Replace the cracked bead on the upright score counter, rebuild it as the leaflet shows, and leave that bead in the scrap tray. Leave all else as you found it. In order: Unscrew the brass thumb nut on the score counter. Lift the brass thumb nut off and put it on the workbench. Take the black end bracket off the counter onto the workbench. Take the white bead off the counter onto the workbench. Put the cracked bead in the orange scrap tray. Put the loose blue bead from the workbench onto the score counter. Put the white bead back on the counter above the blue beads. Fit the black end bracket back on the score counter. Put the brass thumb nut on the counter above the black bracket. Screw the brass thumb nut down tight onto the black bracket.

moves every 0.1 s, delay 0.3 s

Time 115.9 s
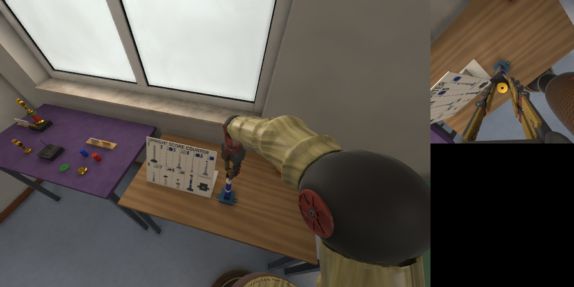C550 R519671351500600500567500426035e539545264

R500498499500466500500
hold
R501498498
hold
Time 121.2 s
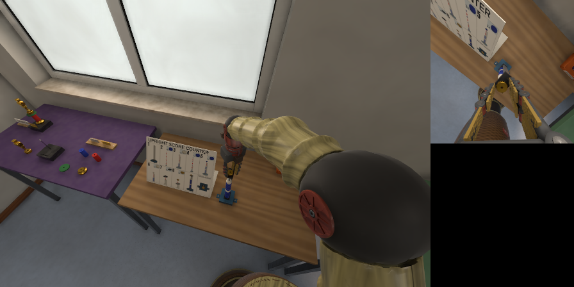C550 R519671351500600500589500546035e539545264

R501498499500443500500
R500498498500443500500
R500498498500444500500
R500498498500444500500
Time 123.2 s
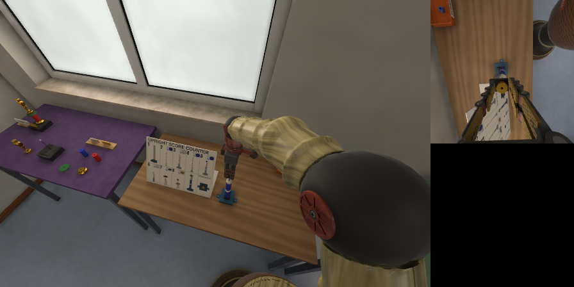C550 R519671351500600500480500402035e539545264

R500498498500443500500
R500498499500443500482
R500498499500443500500
R500498499500447500500
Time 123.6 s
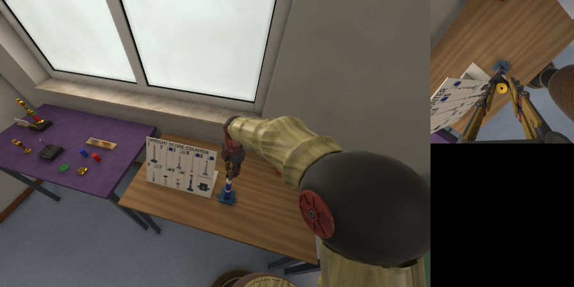C550 R519671351500600500559500419035e539545264

R501498498500467500500
R501498498500488500500
R501498498500498500500
hold
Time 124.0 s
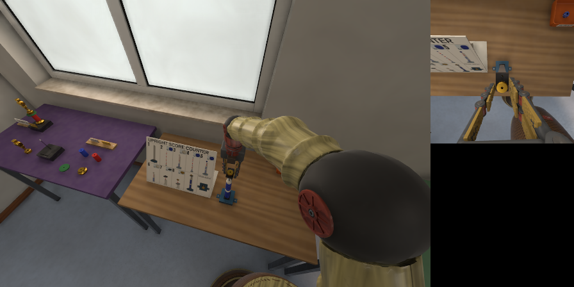C550 R519671351500600500599500487033e539546264

hold
hold
R502498498500523500500
R502498498501546500500
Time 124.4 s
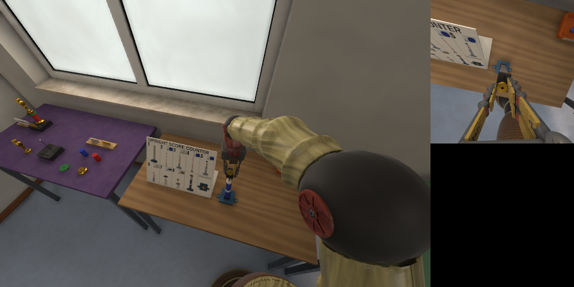C550 R519671351500600500600500498026e540545264

R502498498501557500500
R502498498500558500500
R502498498500558500500
R501498498500558500500
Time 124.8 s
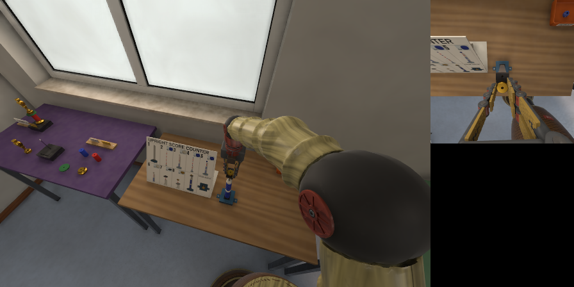C550 R519671351500600500595500468026e540545264

R501498498500558500500
R501498498500558500500
R501498498501558500500
R501498498501558500500
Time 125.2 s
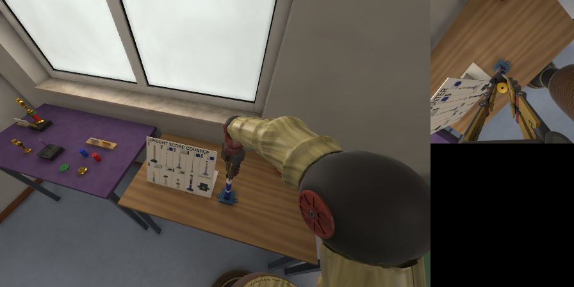C550 R519671351500600500540500408026e540545264

R501498498501558500500
R501498498500558500500
R501498498501558500500
R501498498501557500500
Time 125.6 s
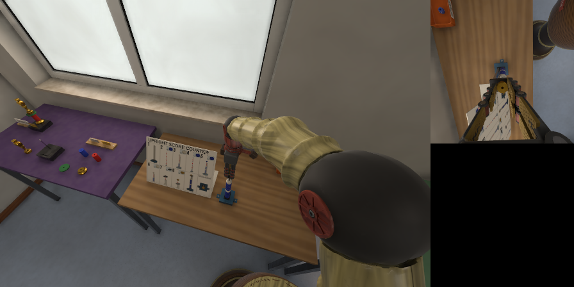C550 R519671351500600500460500408026e539545264

R501498498500557500500
R501498498500557500500
R501498498500557500500
R501498498501557500500
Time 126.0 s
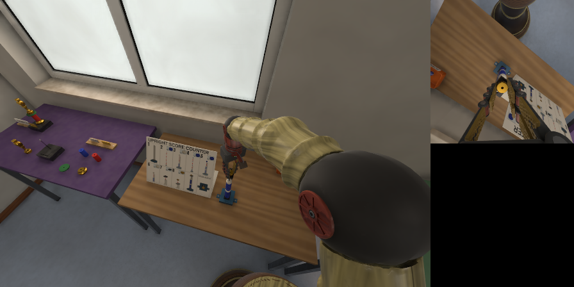C550 R519671351500600500405500468026e539545264

R501498498501557500500
R501498498501557500500
R501498498500557501500
R501498498501556501500
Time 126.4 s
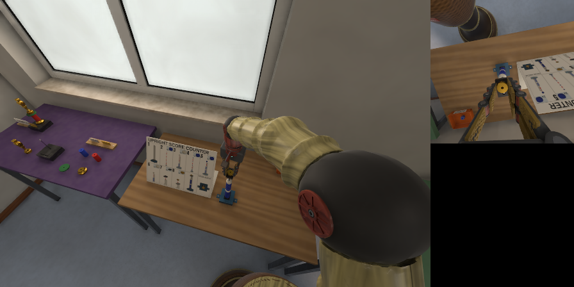C550 R519671351500600500413501549026e539545264

R501498498501556500500
R501498498500557500500
R501498498500557500500
R502498498500556500500
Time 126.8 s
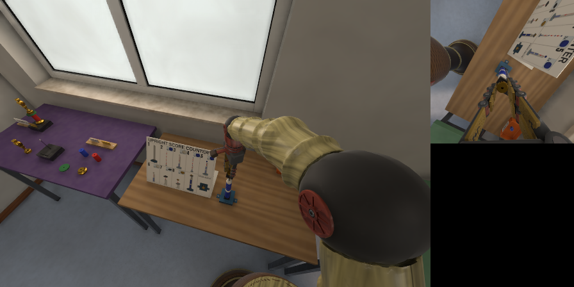C550 R519671350500600500477500597026e540545264

R502498498500552500500
R502498498500545500510
R502498498500531500509
R502498498500518500500
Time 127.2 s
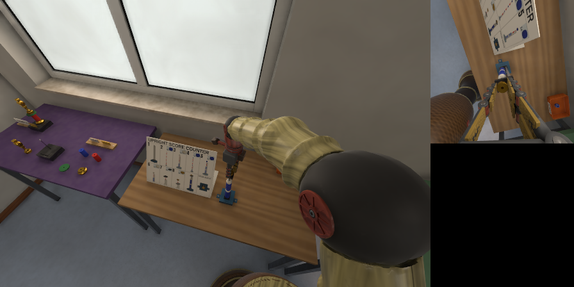C550 R519671351500600500555501583026e540545264

hold
hold
hold
hold
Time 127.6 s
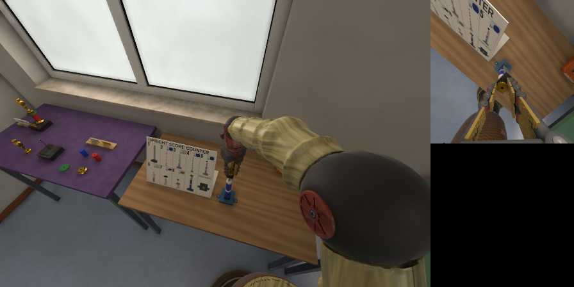C550 R519671351500600500588501548027e540545264

hold
hold
hold
R500498498500478500500
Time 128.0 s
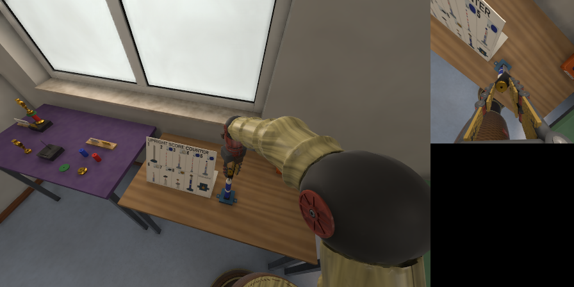C550 R519671351500600500588501547035e539546264

R500498498500456500500
R500498499500446500500
R501498499500445500500
R501498499500445500500
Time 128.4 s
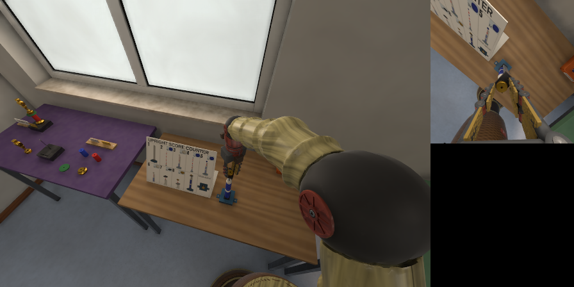C550 R519671351500600500582501557035e539546264

R501498498500445500500
R500498498501445500500
R500499498500445500500
R500498498500446500500
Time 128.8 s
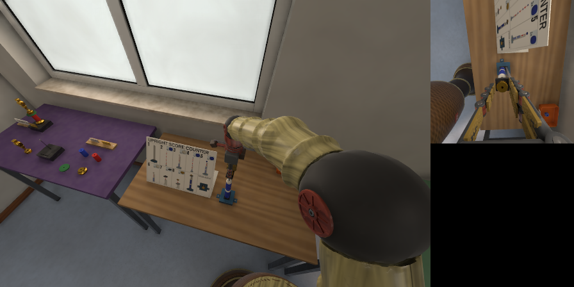C550 R519671351500600499517501598035e539546264

R501498499500446500500
R501498499500445500500
R501499498500445500500
R500498498500445500500
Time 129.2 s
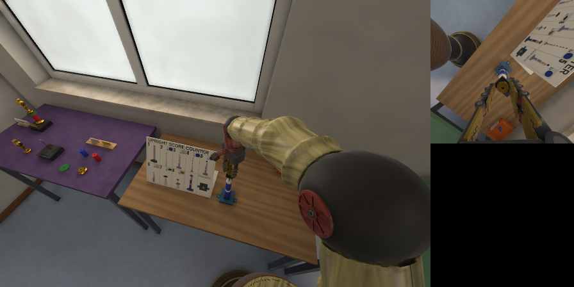C550 R519671351500600500442500581035e539546264

R500498499500445500500
R500498499500445500500
R501499499500445500482
R501498498501445500500
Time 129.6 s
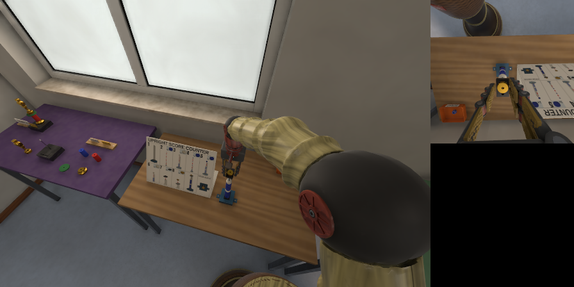C550 R519671351500600500401500515035e539546264

R501498498501449500500
R500498498500468499500
R500498499500488499500
R500498499500498500500
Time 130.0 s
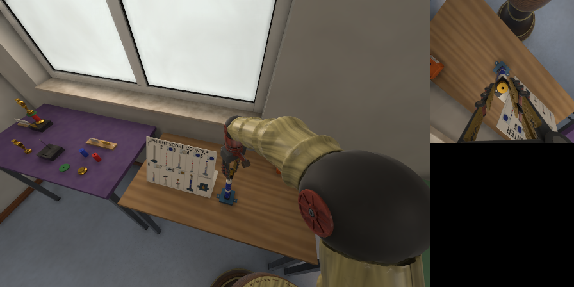C550 R519671351500600500421500439035e539546264

hold
hold
hold
R500498498500520500500
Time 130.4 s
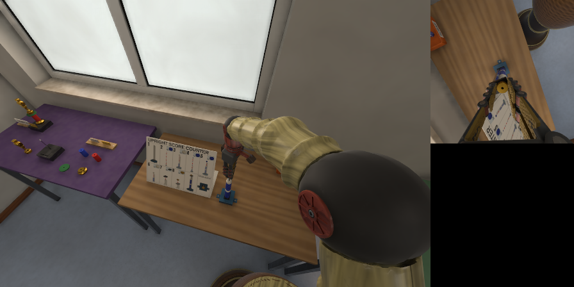C550 R519671351500600500442500419027e539546264

R500498498500539500500
R500498498500547500500
R500498499501548500500
R501498499501548500500
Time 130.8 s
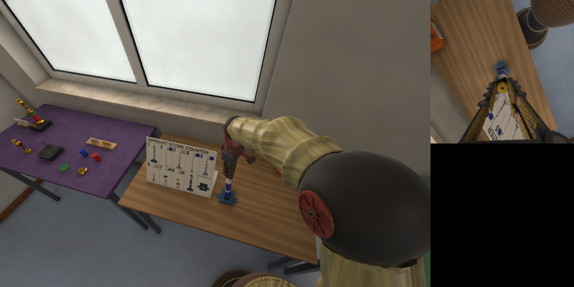C550 R519671351500600500434500425026e539546264

R501498499501548500500
R501498499500548500500
R501498499500548500500
R501498499501548500500
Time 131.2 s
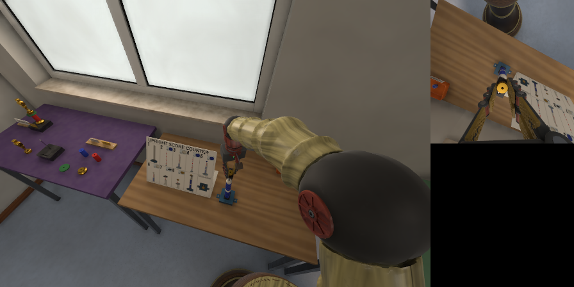C550 R519671351500600500401500485026e539546264

R501498499501548500500
R501498499501548500500
R502498499501548500500
R502498499501544500500
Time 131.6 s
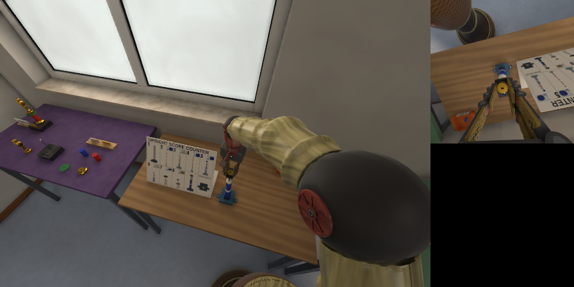C550 R519671351500600499415500552026e539546265

R502498499501540500500
R502498499501535500500
R502498499500531500500
R502498498500526500500
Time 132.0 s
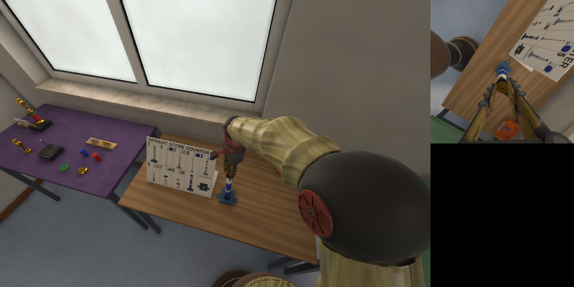C550 R519671351500600500467500594026e540546265

R501498498500521500500
R501498498501516500500
R501498498500511500500
R501498498500506500500
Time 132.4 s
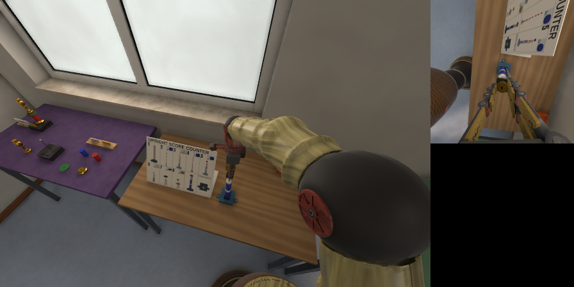C550 R519671351500600499511501599026e540546264

hold
hold
R502498498500501499520
hold
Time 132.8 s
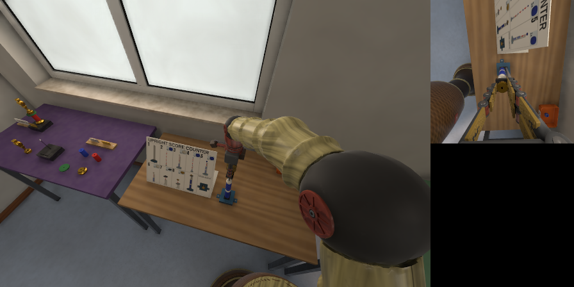C550 R519671351499600500527500596026e540546264

hold
hold
hold
hold
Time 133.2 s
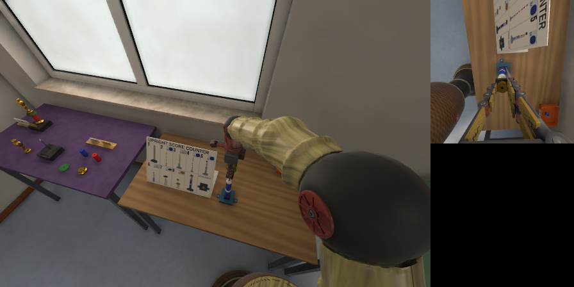C550 R519671351500600500528500596026e540546264

R499499499
hold
hold
R501496498
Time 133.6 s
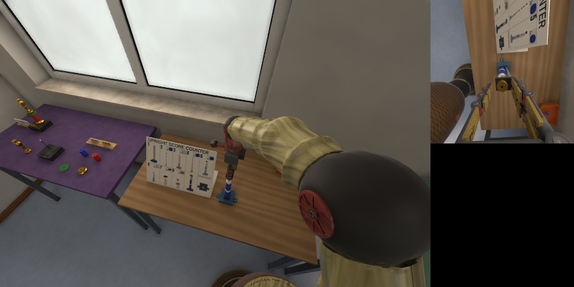C550 R519671351500600500529500596046e539546264

R501494498500500500505
R501486498
R501479498500499500513
R501470494501497500500
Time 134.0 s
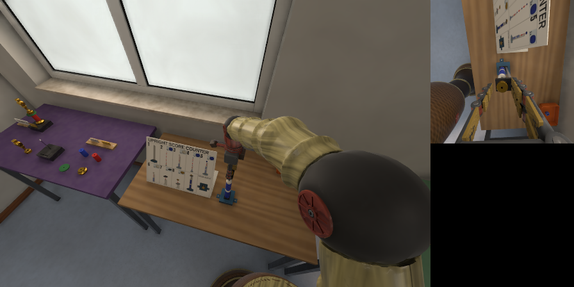C550 R519671351500600500529500596046e539546264

R502467488500495500522
R504470482500490500500
R505477479500485500517
R505481478500484500500
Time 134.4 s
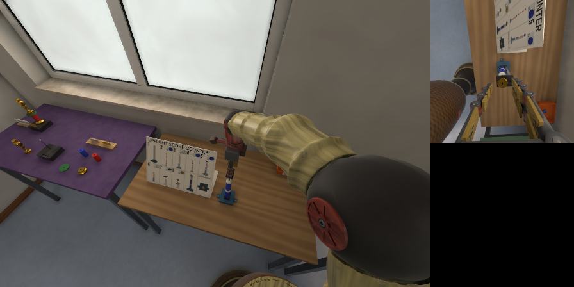C550 R519663350500600500527500596051e540543260

R504483478499485500504
R504486481499488500500
R503489486499491500500
R502493491499495500500
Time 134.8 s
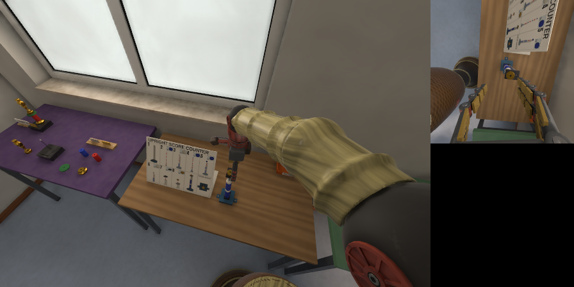C550 R521653342500600501509499600076e543538250

R501496495500497500500
R501498497500499500500
hold
hold
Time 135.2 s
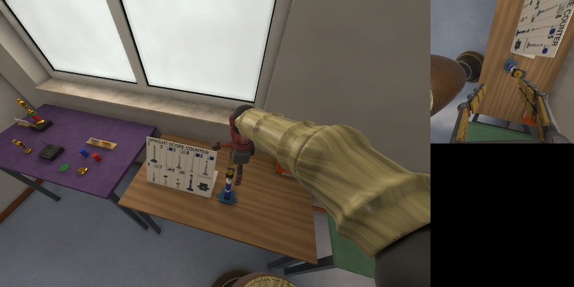C550 R522649337500600500495500600080e544536244

hold
hold
hold
hold
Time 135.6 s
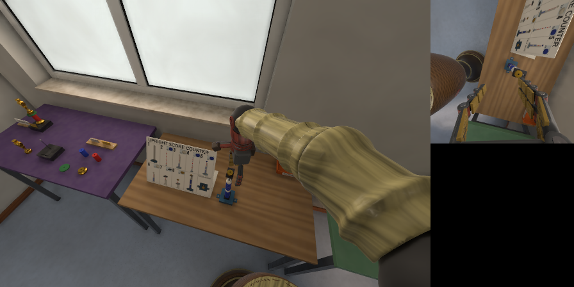C550 R522649336500600500494500600080e544536243

hold
hold
hold
hold
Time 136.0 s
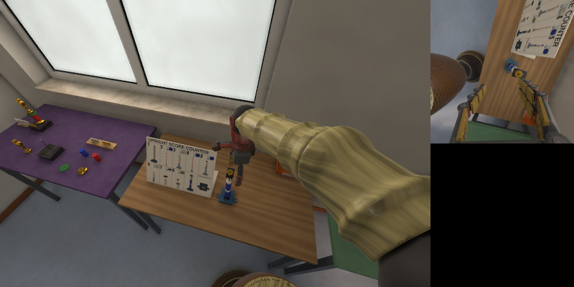C550 R522649336500600500494500600080e544536244

done
